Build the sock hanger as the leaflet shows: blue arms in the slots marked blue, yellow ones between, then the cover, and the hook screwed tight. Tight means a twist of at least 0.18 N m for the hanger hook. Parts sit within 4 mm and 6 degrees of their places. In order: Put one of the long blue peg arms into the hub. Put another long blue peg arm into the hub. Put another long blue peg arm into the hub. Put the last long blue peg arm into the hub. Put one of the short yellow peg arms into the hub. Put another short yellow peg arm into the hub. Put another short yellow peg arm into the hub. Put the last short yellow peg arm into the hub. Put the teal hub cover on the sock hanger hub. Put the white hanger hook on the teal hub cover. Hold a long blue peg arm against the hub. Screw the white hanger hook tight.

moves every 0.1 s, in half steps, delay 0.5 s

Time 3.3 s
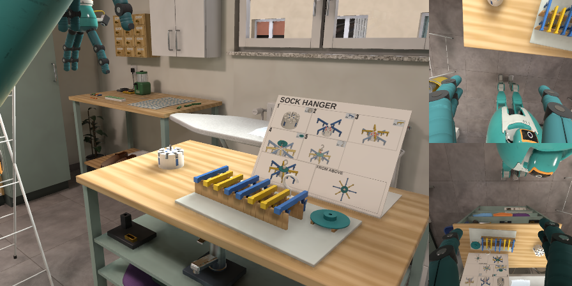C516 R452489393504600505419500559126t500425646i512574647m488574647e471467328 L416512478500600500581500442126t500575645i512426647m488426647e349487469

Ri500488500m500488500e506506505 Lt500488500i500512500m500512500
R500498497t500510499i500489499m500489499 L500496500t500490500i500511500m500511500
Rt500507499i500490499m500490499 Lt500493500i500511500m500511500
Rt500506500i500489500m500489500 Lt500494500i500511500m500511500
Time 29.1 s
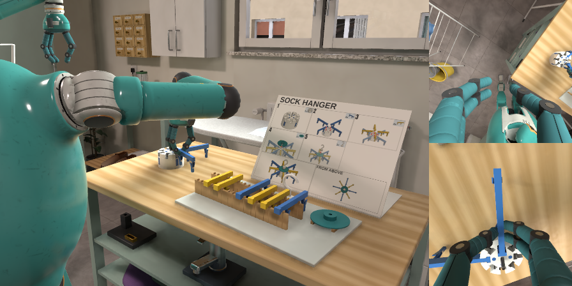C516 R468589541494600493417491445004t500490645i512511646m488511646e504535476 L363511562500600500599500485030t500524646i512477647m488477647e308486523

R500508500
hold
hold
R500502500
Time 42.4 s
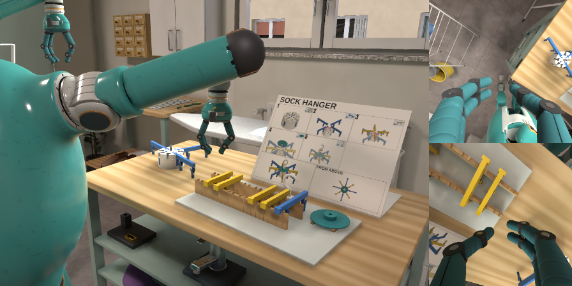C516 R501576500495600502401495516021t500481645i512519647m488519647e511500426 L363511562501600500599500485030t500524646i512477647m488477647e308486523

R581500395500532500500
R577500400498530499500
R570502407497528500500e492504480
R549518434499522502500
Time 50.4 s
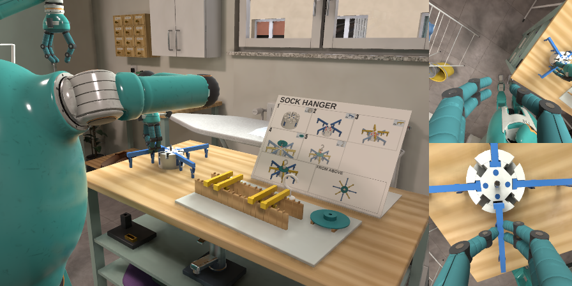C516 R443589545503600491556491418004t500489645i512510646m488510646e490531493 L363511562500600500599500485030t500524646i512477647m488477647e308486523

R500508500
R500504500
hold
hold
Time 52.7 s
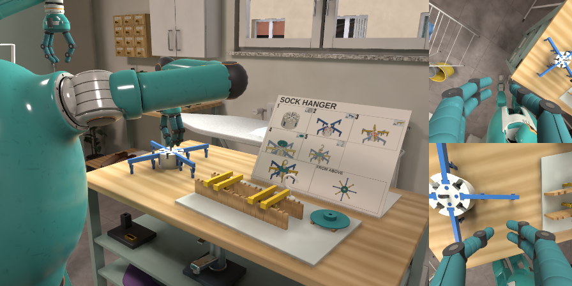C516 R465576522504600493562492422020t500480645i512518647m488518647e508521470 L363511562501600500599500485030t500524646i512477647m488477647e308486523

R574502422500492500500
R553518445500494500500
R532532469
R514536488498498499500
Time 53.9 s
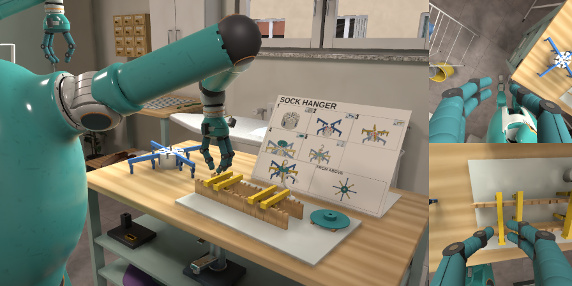C516 R500584486505600495572493431021t500480645i512518647m488518647e509497421 L363511562500600500599500485030t500524646i512477647m488477647e308486523

R501522496
R498524499
R500522500
R502516501
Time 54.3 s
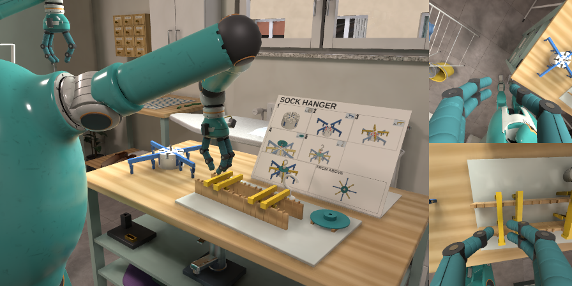C516 R500585486505600495572493431021t500480645i512518647m488518647e509497421 L363511562500600500599500485030t500524646i512477647m488477647e308486523

R500510500502500501500
R500506500
hold
R500500500
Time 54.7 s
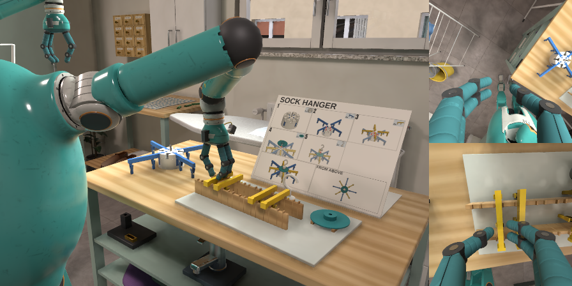C516 R500590485505600495572493431021t500480645i512518647m488518647e510498422 L363511562500600500599500485030t500524646i512477647m488477647e308486523

Rt500504500i500496500m500495500
Rt500505500i500495500m500494500
Ri500495500m500494500
Rt500505500i500495500m500494500
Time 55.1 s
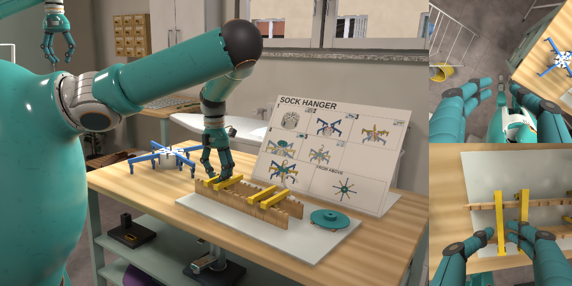C516 R500592485505600495572494431021t500480645i512518647m488518647e510499423 L363511562500600500599500485030t500524646i512477647m488477647e308486523

Rt500505500i500495500m500494500
Rt500505500i500495500m500494500
Rt500501500i500499500m500498499
Rt500510495i500492496m500491495
Rt500519490i500485493m500484492
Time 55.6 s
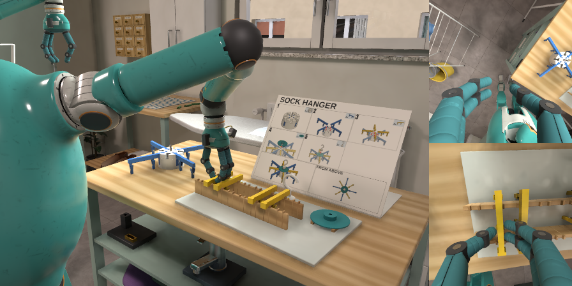C516 R500592485505600495572494431011t500485645i512513647m488513647e510499423 L363511562500600500599500485030t500524646i512477647m488477647e308486523

Rt500525486i500481491m500480490
Ri500482491
Ri500481491m500480490
hold
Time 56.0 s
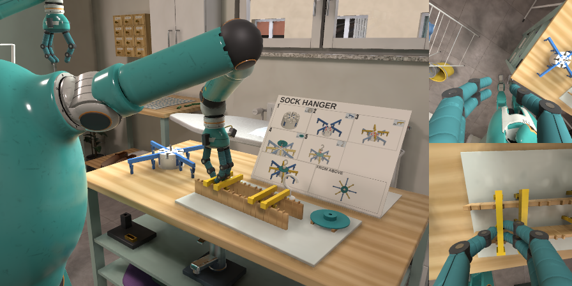C516 R500591485505600495572493431007t500487646i512511647m488510648e510499423 L363511562500600500599500485030t500524646i512477647m488477647e308486523

hold
R500490500
R500476500
R500450500
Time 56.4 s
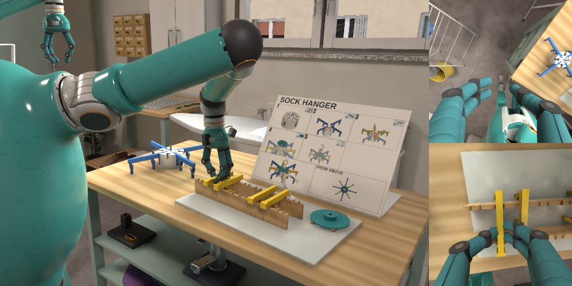C516 R500592485505600495572494431004t500489645i512510646m488509647e510499423 L363511562500600500599500485030t500524646i512477647m488477647e308486523

R500428500e488484475
R499418504
R496422512500498500500
R486444534498492499500
R472468564498488499500
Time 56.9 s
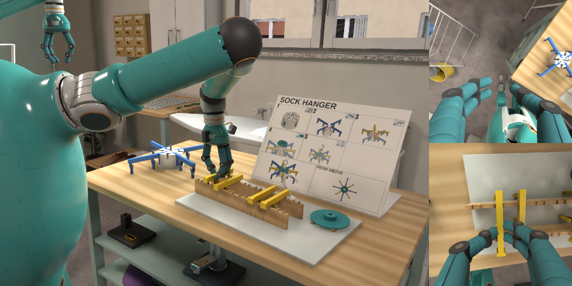C516 R500588485505600495572493431004t500489645i512510646m488509647e510498422 L363511562500600500599500485030t500524646i512477647m488477647e308486523

R462488593500484500500
R453498609500480500500
R448500615500478500500
R447500617502478501500e495560633
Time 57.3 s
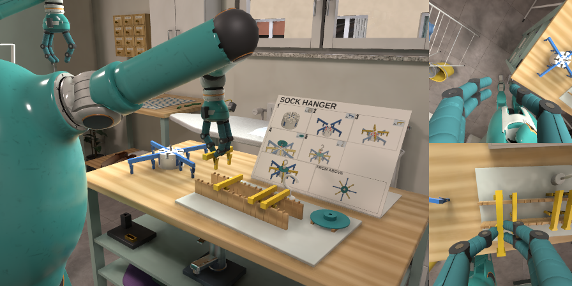C516 R500571487505600496573494432004t500489645i512510646m488509647e508495418 L363511562500600500599500485030t500524646i512477647m488477647e308486523

R449500618502478501500e479548627
R449502618500478500500e466540625
R448502615501478498500
R447502617501478498500
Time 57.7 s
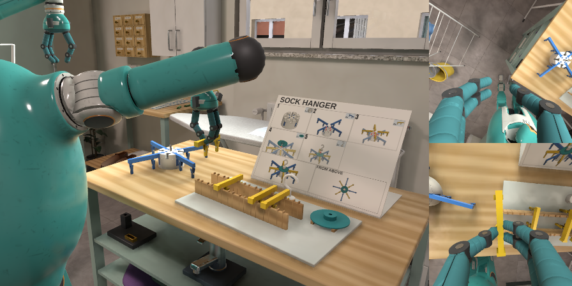C516 R490568508506600496582493443004t500489645i512510646m488509647e513506437 L363511562500600500599500485030t500524646i512477647m488477647e308486523

R449500618503478500500
R450502616503478500500
R452506610501478498500
R456512601501480498500
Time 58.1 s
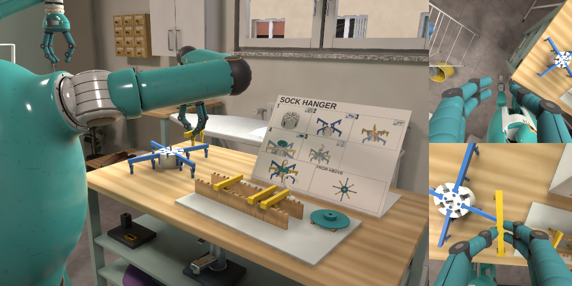C516 R479568534505600496590493457004t500489645i512510646m488509647e509518465 L363511562500600500599500485030t500524646i512477647m488477647e308486523

R469532576503486500500
R482552546503492500500
R495570521503496500500
R500576507
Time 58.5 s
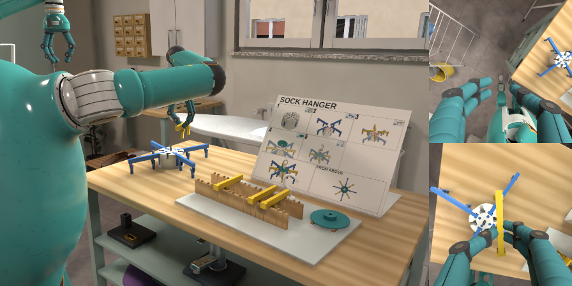C516 R468568559506600497596493473004t500489645i512510646m488509647e494522489 L363511562500600500599500485030t500524646i512477647m488477647e308486524

R500558500
R500534500
R502514501
hold
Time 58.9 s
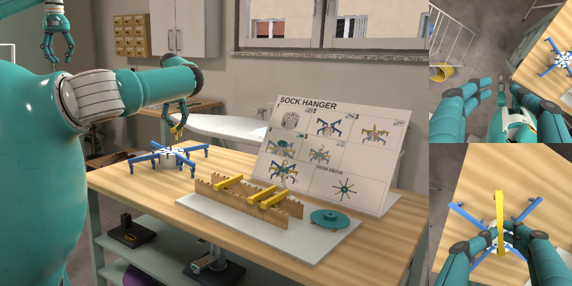C516 R461576573507600498598493482004t500489645i512510646m488509647e479525502 L363511562500600500599500485030t500524646i512477647m488477647e308486524

hold
hold
R498504499498498499500
R497508498500496497500
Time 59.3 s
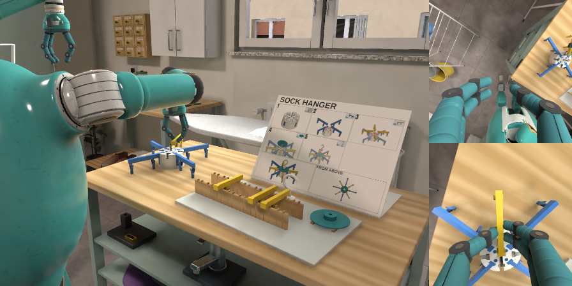C516 R462587574507600499598493482004t500489645i512510646m488509647e479531503 L363511562500600500599500485030t500524646i512477647m488477647e308486524

R496510499500496497500
R498510499
R498512499
R500516500
R500518500
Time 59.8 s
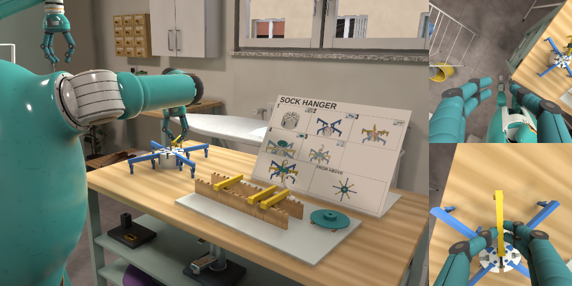C516 R462588574507600498598493482004t500489645i512510646m488509647e478531503 L363511562500600500599500485030t500524646i512477647m488477647e308486524

R500518500
R500514500
R500510500
hold
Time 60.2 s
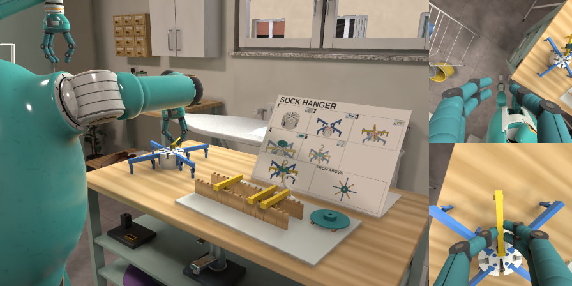C516 R461590573509600498598491484004t500489645i512510646m488509647e478532503 L363511562500600500599500485030t500524646i512477647m488477647e308486524

hold
hold
R500500500t500512495i500490496m500490496
Rt500499500i500499500m500499500
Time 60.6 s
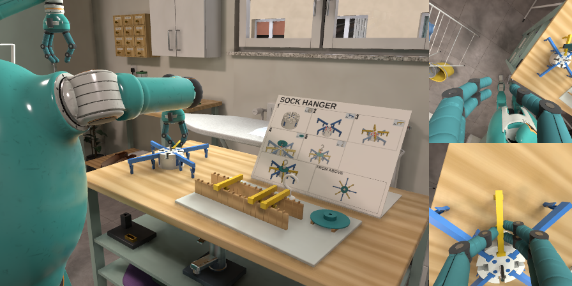C516 R461594573509600498598491484004t500489645i512510646m488509646e478534503 L363511562500600500599500485030t500524646i512477647m488477647e308486524

Rt500499500i500501500m500501500
R500498500t500498500i500503500m500503500
R500490500t500497500i500504500m500504500
R500476500t500494500i500507500m500508500
R502452497m500506500
R505434489500502500500t500497500
R516432467500506500500i500501500
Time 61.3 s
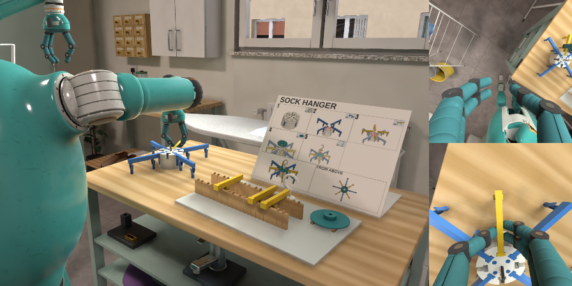C516 R461594573509600498598491484007t500487645i512511647m488511647e478534503 L363511562500600500599500485030t500524646i512477647m488477647e308486524

R529446442500510500500
R544466413500516500500
R552486395499520502500
R555496387499520502500
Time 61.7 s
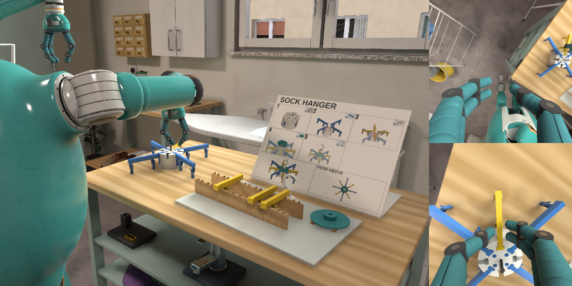C516 R461588573509600498598491484018t500482645i512517647m488517647e479531502 L363511562500600500599500485030t500524646i512477647m488477647e308486524

R555500387499520502500
R555500387499522502500
R555500387499522502500
R555500387499520502500
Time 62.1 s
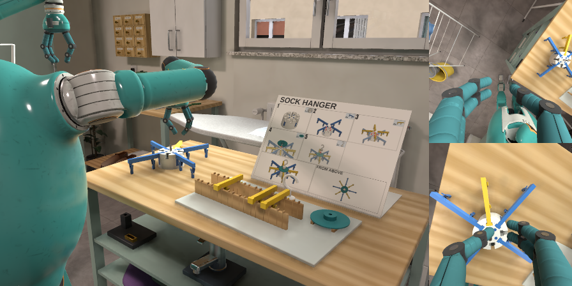C516 R467577561509600499597491477020t500481645i512518647m488518647e491526493 L363511562501600500599500485030t500524646i512477647m488477647e308486524

R555500387499520502500
R556500388499522502500
R555500390499520502500
R554500389499520502500
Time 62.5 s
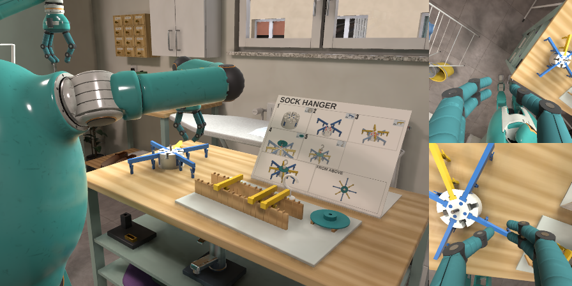C516 R479576536508600498592492462020t500481645i512518647m488519647e507522471 L363511562501600500599500485030t500524646i512477647m488477647e308486524

R554500389497520500500
R551500396497520500500
R544504409499516502500e459442422
R532518437500510500500
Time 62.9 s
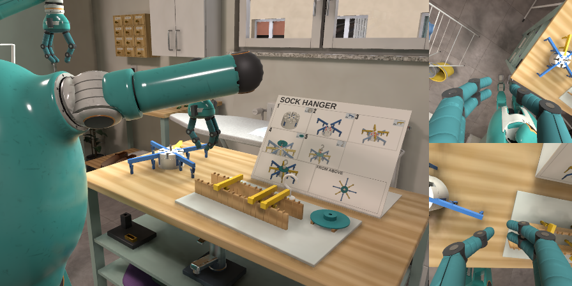C516 R491576512507600497585493447020t500481645i512518647m488519647e514512444 L363511562501600500599500485030t500524646i512477647m488477647e308486524

R518534464500506500500
R509536484
R502528497
R500514500
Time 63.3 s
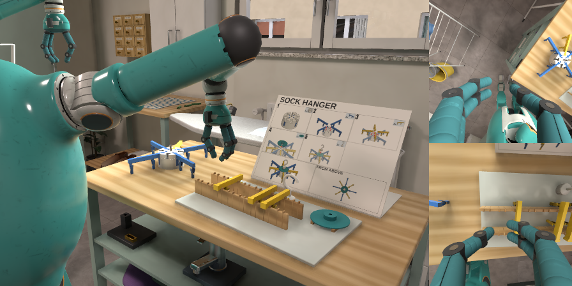C516 R503576488506600496576493435020t500481645i512518647m488519647e508495420 L363511562501600500599500485030t500524646i512477647m488477647e308486524

R500504500
hold
hold
R499506502
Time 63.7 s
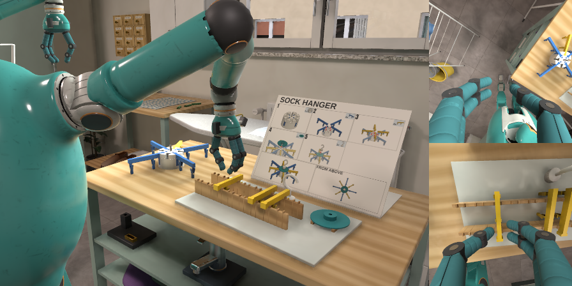C516 R508582478505600495572493431020t500481645i512518647m488519647e505491414 L363511562500600500599500485030t500524646i512477647m488477647e308486524

R499512502500502500500
R499518502
R499522502
R500524500
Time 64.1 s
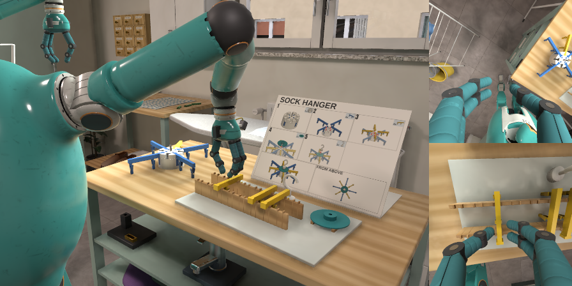C516 R508584478505600495572493431020t500481645i512518647m488519647e505491415 L363511562500600500599500485030t500524646i512477647m488477647e308486524

R500522500
R500516500
R500510500
hold
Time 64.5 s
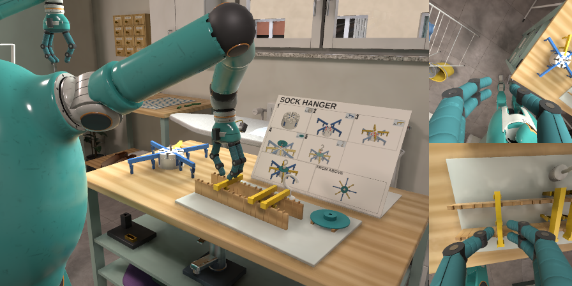C516 R507586478505600495572493430020t500481645i512518647m488519647e506492416 L363511562500600500599500485030t500524646i512477647m488477647e308486524

hold
R500500500t500504500i500495500m500495500
Rm500494500
Rt500504501i500494500m500494500
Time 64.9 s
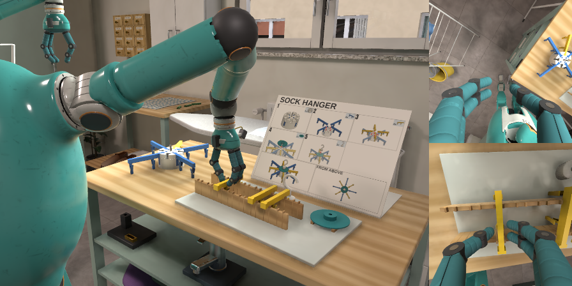C516 R507591479505600495572493430020t500481645i512518647m488519647e507494418 L363511562500600500599500485030t500524646i512477647m488477647e308486524

Rt500504500i500494499m500494499
Rt500505500i500494500m500494500
Rt500506500i500495500m500494500
Rt500505498i500497499m500497499
